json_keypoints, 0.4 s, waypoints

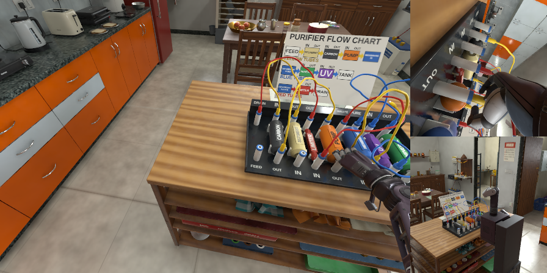R 620 -395 94, 90 -25 -36, 34 92 20, 17, tips 14 19 90, 14 60 91, 5 36 62, -9 34 55, -18 33 49. Base. Head 10 46. Camera 129 11 607, 69 13 -72, 18 -98 0
{"arm": {"points": [512.4, -364.3, 137.2, 613.9, -411.4, 90.3, 626.4, -377.8, 97.7], "thumb": [13.8, 18.8, 90.5], "index": [14.0, 60.1, 91.2], "middle": [5.0, 35.9, 61.9], "ring": [-8.6, 33.8, 55.4], "little": [-18.3, 32.9, 49.1]}, "base": [0.0, 0.0, 0.000], "head": [0.179, 0.798]}

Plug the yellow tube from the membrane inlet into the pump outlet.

{"arm": {"points": [506.2, -362.4, 139.5, 607.7, -409.4, 92.4, 620.0, -376.1, 99.7], "thumb": [14.3, 19.9, 90.6], "index": [14.2, 59.8, 91.3], "middle": [5.0, 36.3, 63.6], "ring": [-8.6, 33.8, 55.9], "little": [-18.0, 32.9, 49.3]}, "base": [0.1, 0.2, 0.000]}
